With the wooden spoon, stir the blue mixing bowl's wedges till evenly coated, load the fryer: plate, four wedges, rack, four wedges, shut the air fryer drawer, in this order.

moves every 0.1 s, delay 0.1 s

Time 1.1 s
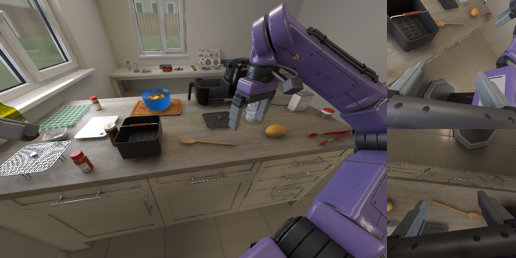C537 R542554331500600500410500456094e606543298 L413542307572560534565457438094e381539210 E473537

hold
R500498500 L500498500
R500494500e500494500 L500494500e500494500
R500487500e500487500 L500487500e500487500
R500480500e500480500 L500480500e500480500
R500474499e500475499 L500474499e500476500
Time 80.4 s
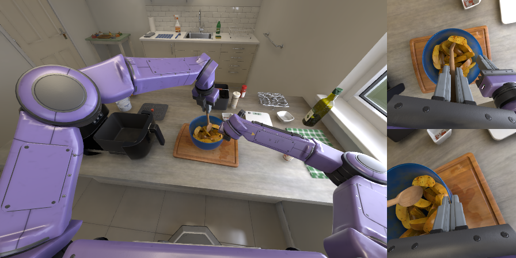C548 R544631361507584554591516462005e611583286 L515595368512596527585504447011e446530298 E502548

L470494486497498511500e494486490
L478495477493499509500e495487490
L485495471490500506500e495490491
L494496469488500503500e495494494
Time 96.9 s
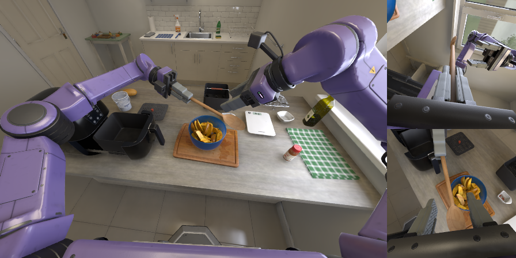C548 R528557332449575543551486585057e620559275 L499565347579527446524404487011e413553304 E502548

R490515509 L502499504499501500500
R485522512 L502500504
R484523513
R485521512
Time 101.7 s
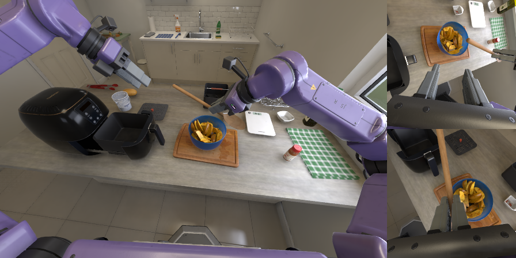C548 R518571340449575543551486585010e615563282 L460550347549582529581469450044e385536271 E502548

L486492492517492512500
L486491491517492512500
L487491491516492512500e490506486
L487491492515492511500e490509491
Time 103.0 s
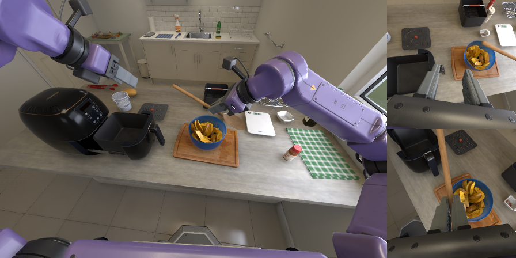C548 R518571340449575543551486585010e614564284 L453546343528576558591499458044e379539263 E502548

L499501502 B520501536
R498502504 L498502504 B525501548
R497501503 L497502503 B530502556
B535502564
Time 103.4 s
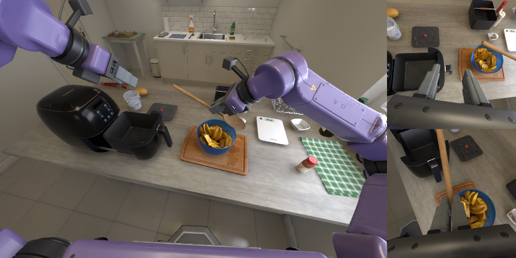C548 R518571340449575543551486585010e613564287 L453546343528577558591500458044e378539261 E502548

L498500499 B539502570
B541503574
L499500501 B542503578
R498500501 L498500501500499500500 B542503577
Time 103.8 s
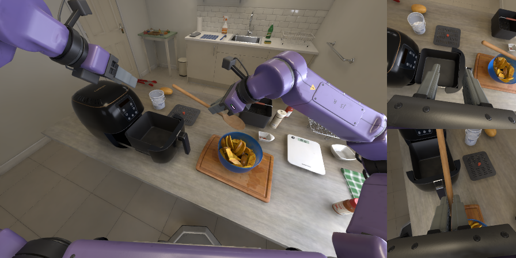C548 R518571340449575543551486585010e612563288 L453546343528577558591499458044e377539261 E502548

R498500500 B541503575
B539503572
B536503566
B531502558
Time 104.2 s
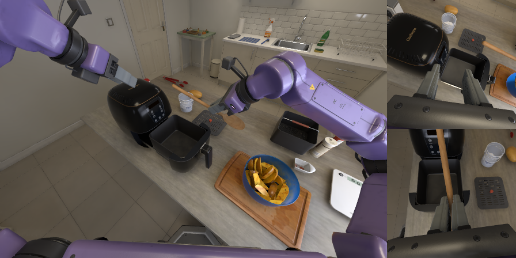C548 R518571340449575543551486585010e613563287 L452546343527577558591499458044e378539261 E502548

L501499498 B526502548
B521501538
L502499497 B516501527
R502499498 L502499498 B509501515
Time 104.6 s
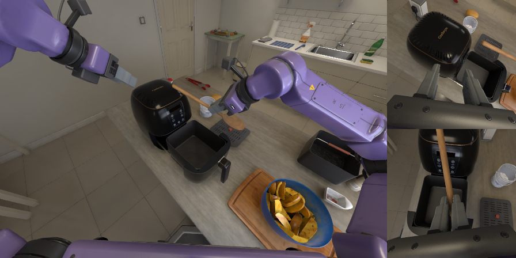C548 R518571340449575543551486585010e615563283 L453546343527577558591499458044e379539262 E502548

R503499498 L503499499500501501500
hold
hold
hold
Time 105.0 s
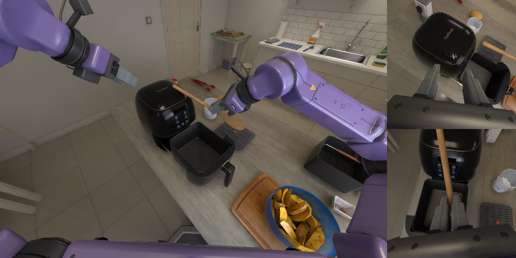C548 R518571340449575543551486585010e615563282 L453546343527577558591500458044e379539263 E502548

hold
hold
hold
hold
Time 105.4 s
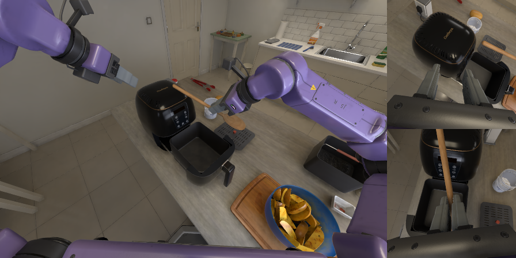C548 R518571340449575543551486585010e615563282 L453546343527577558591500458044e379539262 E502548

hold
R512506504499502500500
R524514509498503499500
R539523515497506499500
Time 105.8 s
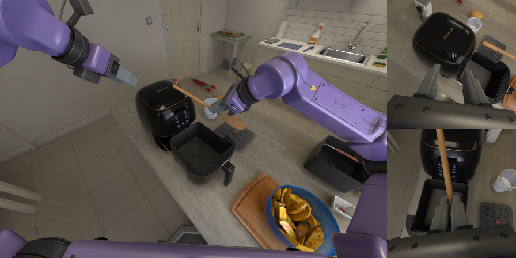C548 R520572341450575543552487584010e617565280 L453546343527577558591500458044e379539263 E502548

R548528518497507499500
R555532519496508499500
R557533519496508499500
R556533520496508498500
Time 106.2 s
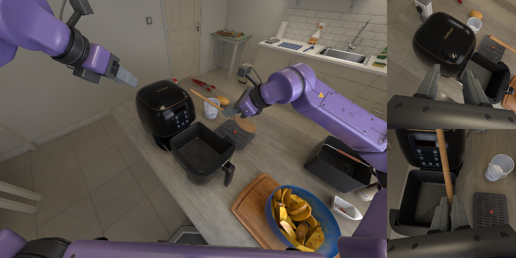C548 R537583347454577544559490580010e624569271 L453546343527577558591500458044e379539263 E502548

R555533520496508498500
R556532521496509498500
R556533520495509498500
R557533520496509498500
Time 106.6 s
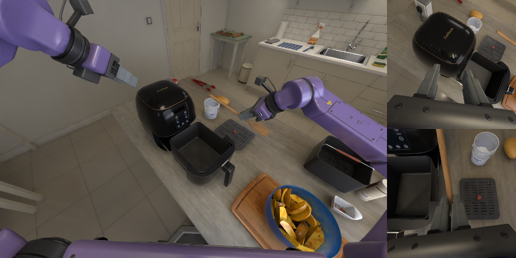C548 R557594354460580544567493574010e628572264 L453546343527577558591500458044e379539263 E502548

R556533520496508498500e504509490
R556532520496508499500e502509494
R556532520496508499500e501510497
R556532520496509499500e500507500
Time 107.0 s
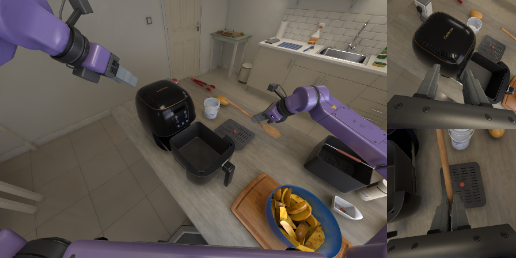C548 R578606362465583543574496568010e629574262 L453546343527577558591500458044e379538263 E502548

R556533520496509498500
R556533520496508498500
R556532520496508498500
R556533520496508498500
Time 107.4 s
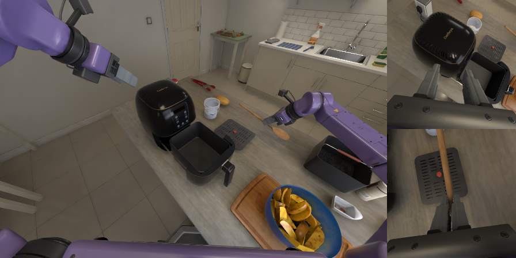C548 R598618369471586542580498560010e628577264 L453546343527577558591500458044e379539263 E502548

R556532520496509498500
R556533521496509498500
R555532520497509498500
R550534519497508498500
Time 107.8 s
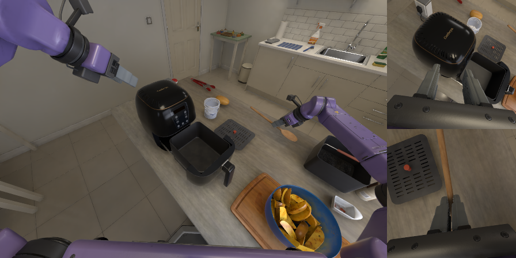C548 R618630376476589539586500551010e624579271 L453546343527577558591500458044e379539263 E502548

R544536517497507498500
R530539512
R517541507
R506537503500501499500
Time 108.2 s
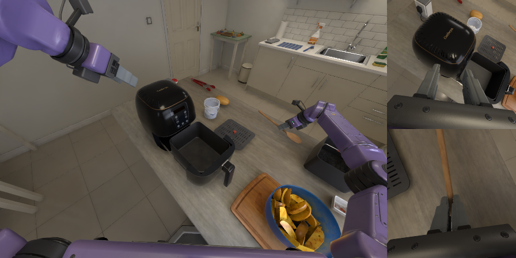C548 R633643380480590538589501545010e615584282 L453546343527577558591500458044e379539263 E502548

R501531501
R499524500
R499518500
R499511500
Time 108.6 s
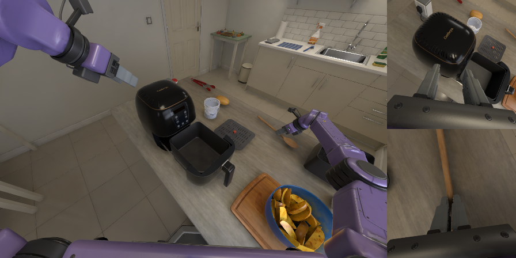C548 R633654381481591538590500544010e611588285 L453546343527577558591500458044e379539263 E502548

hold
R500501500
hold
hold
R500500500500500500524
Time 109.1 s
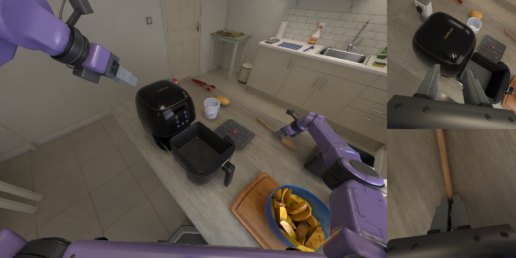C548 R633656381481591538590500544010e610589285 L453546343527577558591500458044e379539263 E502548

hold
hold
hold
hold
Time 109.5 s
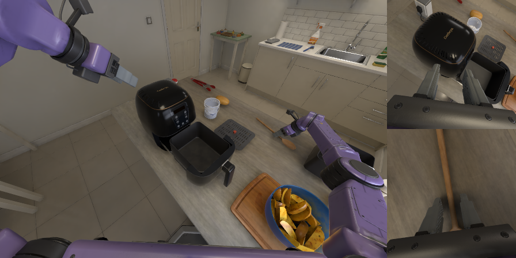C548 R633656381481591538590500544034e610589285 L453546343527577558591500458044e379539263 E502548

hold
R500497500
R500486500
R499472500500500500516
R492457500500501500500
R482451500499502500500
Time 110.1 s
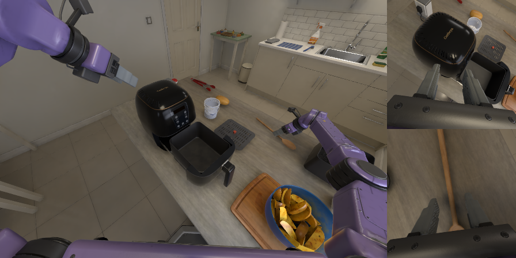C548 R633648381481591538590500544050e614585282 L453546343527577558591500458044e379539263 E502548

R465458500498504500500
R449472501497505499500e510491490
R439483502497506499500
R435488503497507499500
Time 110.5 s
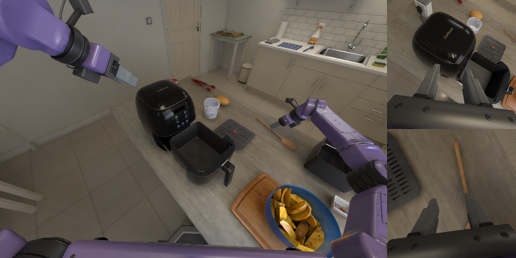C548 R617636382485592537592500539050e619580278 L453546343527577558591500458044e379539263 E502548

R435490502497507499500
R435490502496507499500
R435490502496507500500
R435489502497507500500
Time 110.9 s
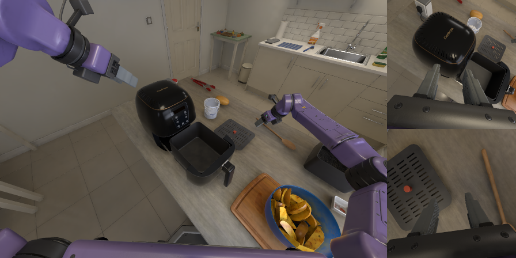C548 R594633383489593534595500531050e616578282 L453546343527577558591500458044e379539263 E502548

R436490502497507499500
R439490501497507499500
R449492501497505499500
R461493501498504500500e482498515
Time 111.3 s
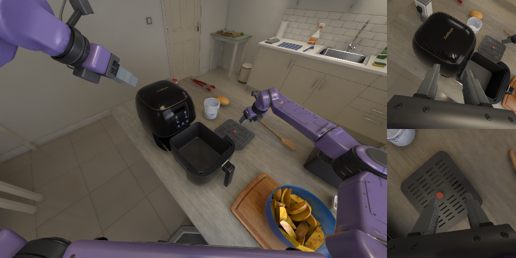C548 R573629384493595531597500523050e609576289 L453546343527577558591500458044e379539263 E502548

R478496501e490501507
R490498500
hold
R500501499500500500500
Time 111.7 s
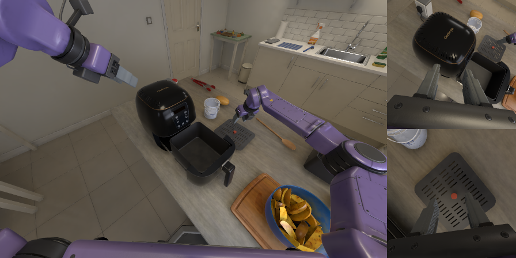C548 R567628384493595530598500521050e606576291 L453546343527577558591500458044e379539263 E502548

hold
R500500500
R500502500500500500492
R501511500
R501522500
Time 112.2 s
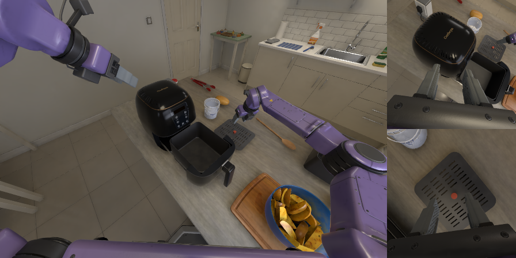C548 R567629384493595530598500521042e606576291 L453546343527577558591500458044e379539263 E502548

R501534501
R500539501
R500538501
R500532500
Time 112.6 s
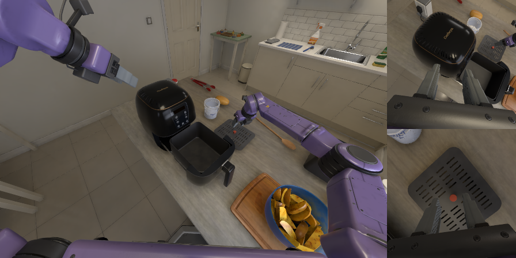C548 R567641384493595530598500521042e605582291 L453546343527577558591500458044e379539263 E502548

R501525500
R500521499
R500519500
R500517500
